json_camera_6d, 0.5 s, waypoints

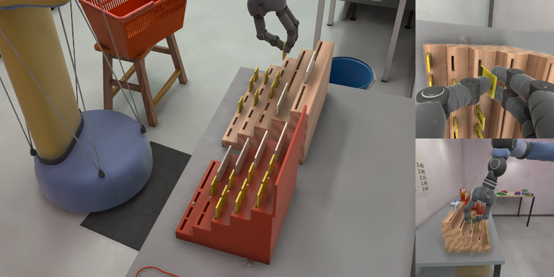R 217 -276 1552, 40 75 53, 85 -8 -52, 0, tips 0 -2 172, 15 18 180, -15 16 180. Base. Camera 1054, -4 -72 -69
{"arm": {"position": [0.217, -0.276, 1.552], "rotation": [0.348, -0.660, 0.665, 0.848, -0.081, -0.524], "gripper": 0.000, "thumb": [0.000, -0.002, 0.172], "index": [0.015, 0.018, 0.180], "middle": [-0.015, 0.016, 0.180]}, "base": [0.000, 0.000, 0.000]}

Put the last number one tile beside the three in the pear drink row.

{"arm": {"position": [0.128, -0.181, 1.442], "rotation": [0.350, -0.659, 0.666, 0.849, -0.078, -0.523], "gripper": 0.000, "thumb": [0.000, 0.003, 0.170], "index": [0.015, 0.012, 0.179], "middle": [-0.015, 0.007, 0.176]}, "base": [0.000, 0.000, 0.000]}
